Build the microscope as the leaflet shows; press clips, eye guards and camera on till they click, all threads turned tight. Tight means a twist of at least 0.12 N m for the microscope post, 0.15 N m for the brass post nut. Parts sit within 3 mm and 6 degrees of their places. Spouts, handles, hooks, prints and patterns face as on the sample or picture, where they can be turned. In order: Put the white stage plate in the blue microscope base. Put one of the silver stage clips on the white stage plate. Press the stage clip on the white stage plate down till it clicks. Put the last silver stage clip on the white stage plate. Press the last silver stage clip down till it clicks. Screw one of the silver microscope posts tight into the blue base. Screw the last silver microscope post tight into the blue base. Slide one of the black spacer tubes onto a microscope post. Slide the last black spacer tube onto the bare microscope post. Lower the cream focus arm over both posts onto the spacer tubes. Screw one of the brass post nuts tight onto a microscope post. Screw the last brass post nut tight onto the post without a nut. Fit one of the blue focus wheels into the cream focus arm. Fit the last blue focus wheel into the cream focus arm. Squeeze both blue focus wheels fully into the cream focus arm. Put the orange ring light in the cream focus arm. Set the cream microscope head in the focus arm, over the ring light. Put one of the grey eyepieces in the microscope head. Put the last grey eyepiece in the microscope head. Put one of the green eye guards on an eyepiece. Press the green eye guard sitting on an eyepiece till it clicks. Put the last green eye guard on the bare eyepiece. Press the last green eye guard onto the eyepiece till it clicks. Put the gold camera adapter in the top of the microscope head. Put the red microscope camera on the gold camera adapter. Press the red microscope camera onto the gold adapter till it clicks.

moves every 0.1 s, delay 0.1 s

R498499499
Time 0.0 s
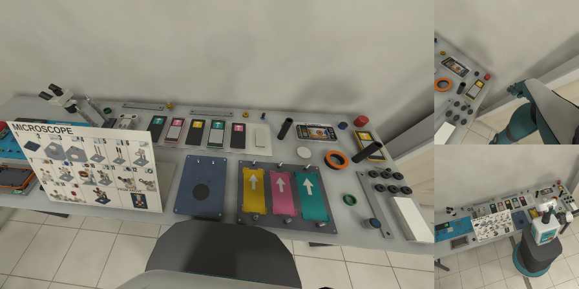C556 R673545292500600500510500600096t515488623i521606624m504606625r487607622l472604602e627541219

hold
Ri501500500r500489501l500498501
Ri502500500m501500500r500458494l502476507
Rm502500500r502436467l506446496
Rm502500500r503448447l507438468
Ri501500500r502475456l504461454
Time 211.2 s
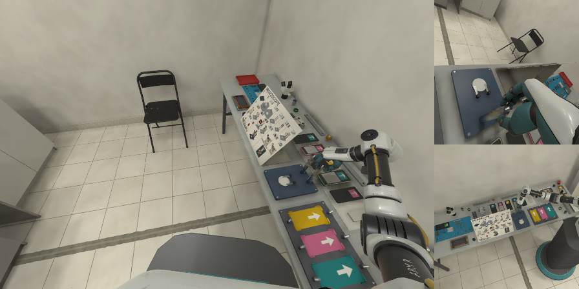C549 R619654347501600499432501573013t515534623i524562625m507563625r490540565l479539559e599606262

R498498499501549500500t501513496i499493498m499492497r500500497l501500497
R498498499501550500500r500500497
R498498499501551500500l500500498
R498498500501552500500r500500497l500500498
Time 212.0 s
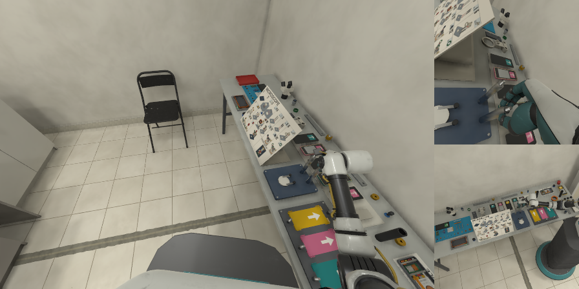C549 R619654347500600500560500580012t515535623i524562625m506562625r491540558l479540553e581623252

R499498500500561499500
R499498500500561500500
R499499500499562500500r500501499l500501499
R500499500499561500500
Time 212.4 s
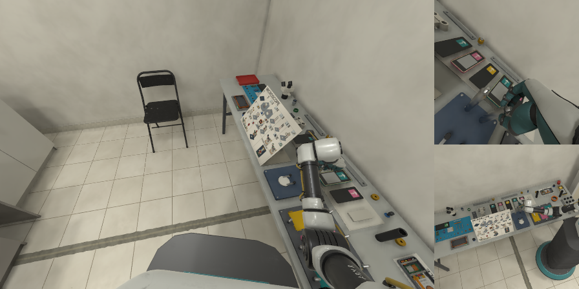C549 R619654347500600501599500512012t515535623i524562625m506562625r490541557l478541552e568621269

R500498500500561499500
R500498499500556499500r500501499
R499498499500549499500
R499498498500533500500
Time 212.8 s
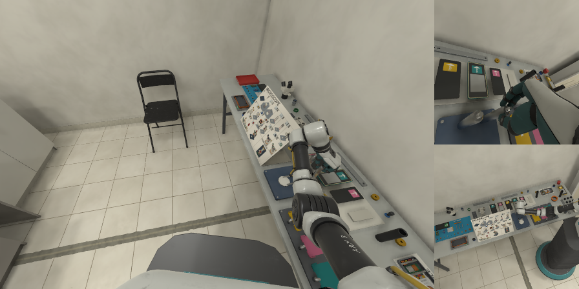C549 R619654347501600500581499442012t515534623i524561625m506562625r490542556l478542551e565607288

R499498498500517500500
hold
hold
hold
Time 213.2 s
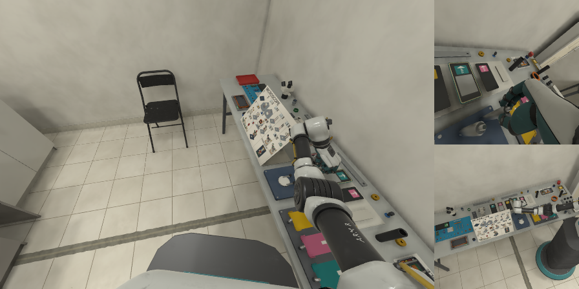C549 R619654347501600500572499430012t515534623i524561625m506561625r490542556l478542551e566602292

R499498498500495500500t501508498i499496499m500496499
R499498498500489500500t500502500i500499500m500499500
R499498498500474500500t500499500i500502500m500502500
R499499498500460500500t499498500i500502500
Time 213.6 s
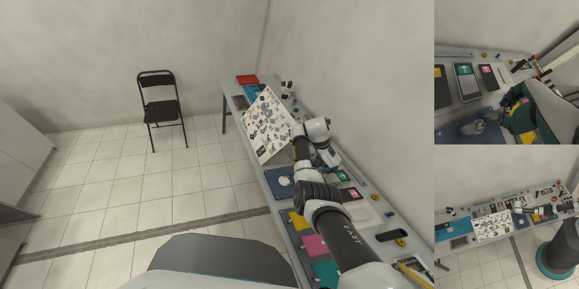C549 R619654347501600500578499437014t516533624i524562625m506562625r490542556l478542551e565604290

R499499498500449500500
R499498498500443500500m500501500
R499498498500440500500
R499498498500439499500
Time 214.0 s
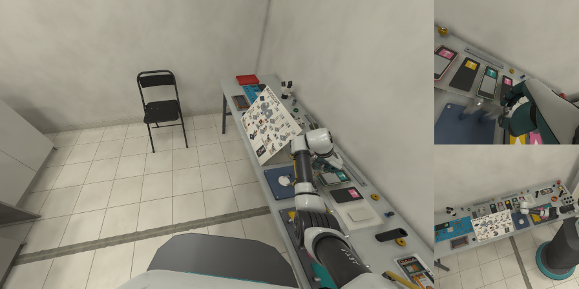C549 R619654347500600500600500509017t515531624i524564625m506564625r490542556l478542551e567621270

R499498499500439499500
R499498499500439500500
R499498499500440501500
R499498499500441501500
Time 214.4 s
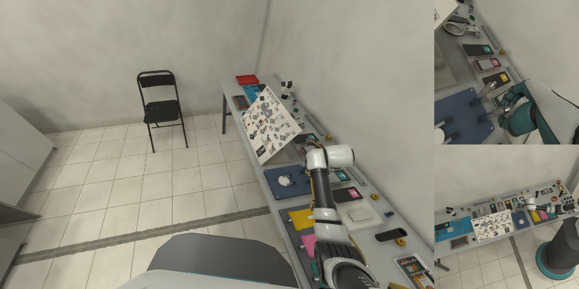C549 R619654347501600499563500578017t515531624i524564625m506564625r490542556l478542551e580623253

R499498500500442501500i500499500
R500498500500446501500
R500498500500448501500
R500497500500449501500
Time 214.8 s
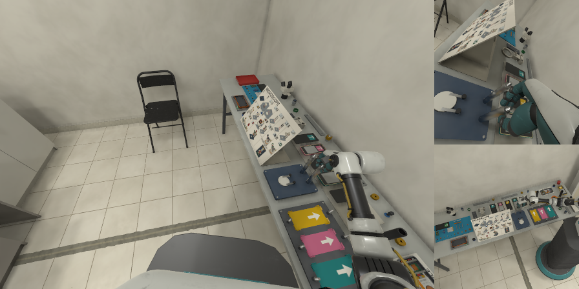C549 R619654347502600499495501600017t515531624i524564625m506564625r490542556l478542551e595615248

R500497500500449501500
R501498500500449501500
R501498500500449501500
R500498500500452501500
